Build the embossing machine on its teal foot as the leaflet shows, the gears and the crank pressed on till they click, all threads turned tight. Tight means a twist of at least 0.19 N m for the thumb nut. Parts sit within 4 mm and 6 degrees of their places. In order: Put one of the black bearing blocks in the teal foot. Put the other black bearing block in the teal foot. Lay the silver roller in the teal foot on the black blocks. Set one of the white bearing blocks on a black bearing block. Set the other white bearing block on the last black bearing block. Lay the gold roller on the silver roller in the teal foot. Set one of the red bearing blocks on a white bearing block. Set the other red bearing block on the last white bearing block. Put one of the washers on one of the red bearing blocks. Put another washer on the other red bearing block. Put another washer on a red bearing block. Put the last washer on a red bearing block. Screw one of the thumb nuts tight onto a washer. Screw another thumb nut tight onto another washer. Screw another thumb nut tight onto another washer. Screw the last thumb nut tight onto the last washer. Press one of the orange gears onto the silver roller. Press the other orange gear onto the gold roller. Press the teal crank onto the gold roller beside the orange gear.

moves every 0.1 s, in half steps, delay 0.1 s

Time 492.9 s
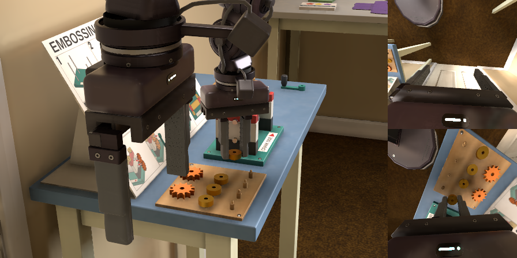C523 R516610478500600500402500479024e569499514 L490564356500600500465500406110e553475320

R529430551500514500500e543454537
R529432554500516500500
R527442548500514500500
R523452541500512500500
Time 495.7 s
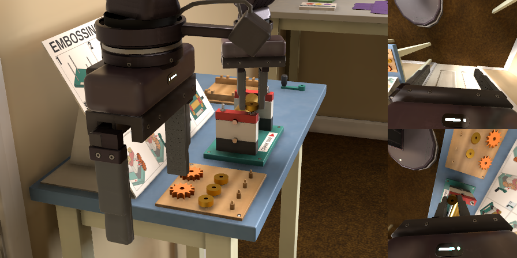C523 R525596496500600500400500498024e583492529 L490564357500600500465500406110e553475320

R503502500500598500500
R503502500500602500500
R503502500500604500500
R501502502498604501500
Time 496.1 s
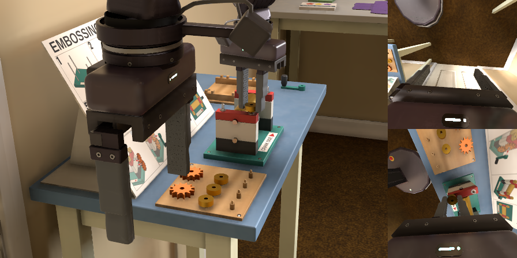C523 R525596496500600500422500562024e583497531 L490564357500600500465500406110e553475320

R501502502498604501500e498520504
R501502502500604500500
R501502502500604500500e495506497
R501502502498602501500
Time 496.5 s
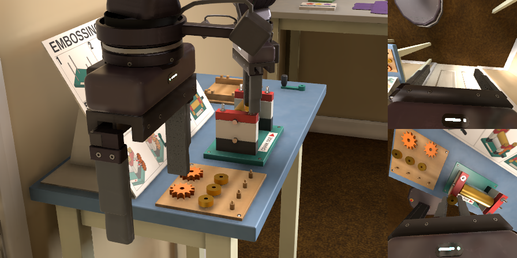C523 R525596496500600500489500599024e584501532 L490564356500600500465500406110e553475320

R501502502500604500500e499498498
R501502502500604500500e495494494
R501502502500602500500
R501502502500602500500e495504497
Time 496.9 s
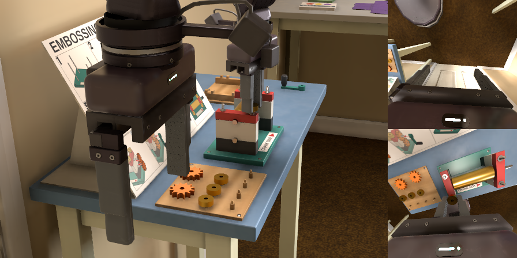C523 R525596496500600500563500578024e584501532 L490564356500600500465500406110e553475320

R501502502500604500500e499498498
R503502503500604500500e497498497
R503502503500602500500e499498498
R503502503500602500500
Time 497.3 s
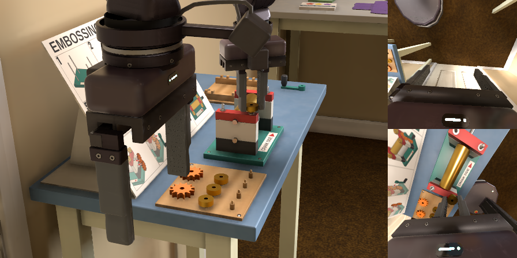C523 R525596496500600500599500511024e584501532 L490564356500600500465500406110e553475320

R503502503500604500500e495504497
R503502503500604500500
R503502503500602500500e496498495
R504502502500602500500e493496492
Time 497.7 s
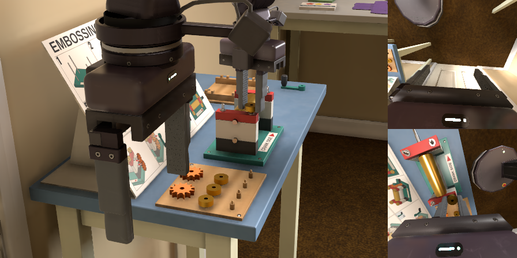C523 R524596496500600500578500437024e584502533 L490564356500600500465500406110e553474320

R504502502500604500500e497500497
R504502502500602500500e496496495
R504502502500602500500
R504502502500598500500
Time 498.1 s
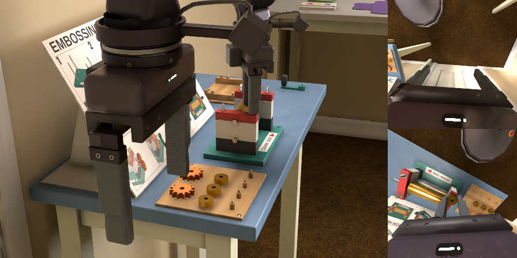C523 R524596496500600500511500401024e584500532 L490564357500600500465500406110e553475320

R504502502500574500500
R504502502500548500500
R503500500500524500500e492502494
hold
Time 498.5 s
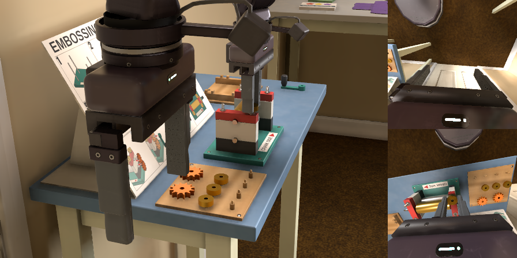C523 R524596496500600500455500411024e584504533 L490564357500600500465500406110e553475320

hold
hold
R503502500500500500510
R503502500500500500509
hold
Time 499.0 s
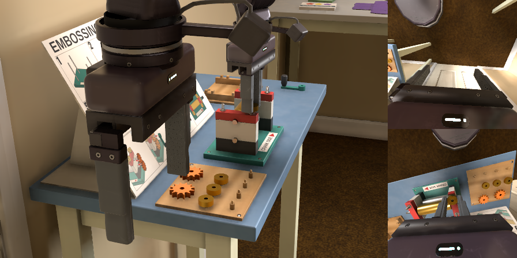C523 R524596496500600500452500412024e584503533 L490564357500600500465500406110e553474320

hold
hold
R504498502
R504498502500492500500
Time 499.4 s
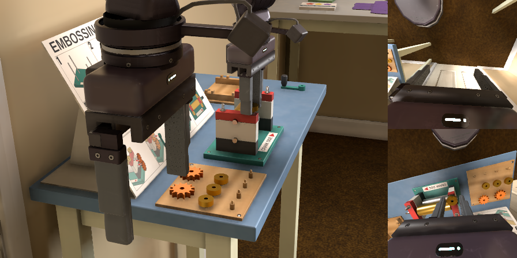C523 R524597496500600500452500412033e584503533 L490564357500600500465500406110e553474320

R503498500500454500500
R503498500500412500500e494482490
R503498500500394500500
R503498500500392500500
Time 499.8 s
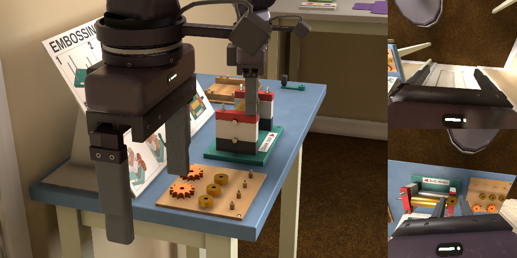C523 R525596496500600500495500400033e584501532 L490564357500600500465500406110e553474320

R503498503500392500500e496476490
R501498502500392500500
R503498500500392500500
R503500500500392500500e494478487
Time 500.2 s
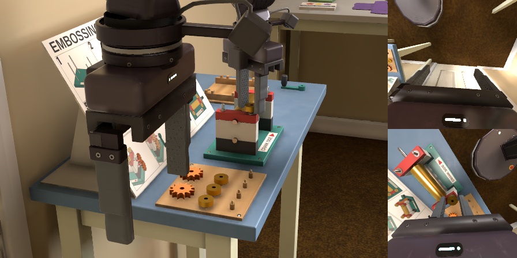C523 R525596496500600500570500429033e583496530 L490564357500600500465500406110e553475320

R501500502498392501500
R503498500498392501500e498492494
R503498500500392500500
R504500502500392500500e496504498
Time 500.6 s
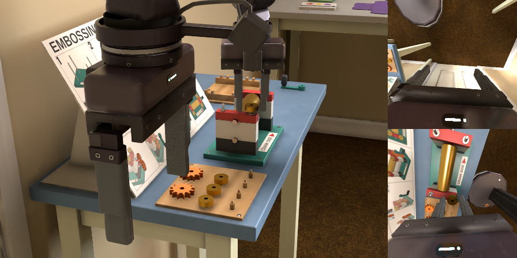C523 R525596496500600500600500504033e583493529 L490564356500600500465500406110e553475320

R501500502500392500500
R503500503500392500500e497504500
R503498500500392500500
R504498502498392501500e500502500
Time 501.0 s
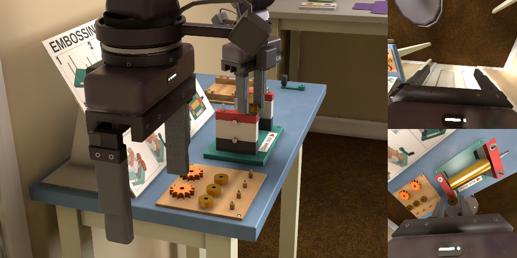C523 R524596496500600500565500576033e582492528 L490564357500600500465500406110e553474320

R503498500498392501500
R503500500500392500500e497506500
R503498500501392502500
R503500503500394500500e498504501
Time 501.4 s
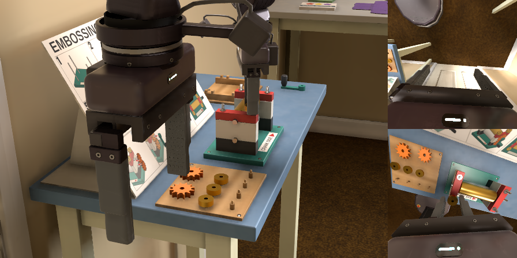C523 R524596496500600500488500599033e583492528 L490564357500600500465500406110e553475320

R501498502500392500500
R503498500500392500500e497504500
R503498500500392500500
R504500502500398500500e497506500
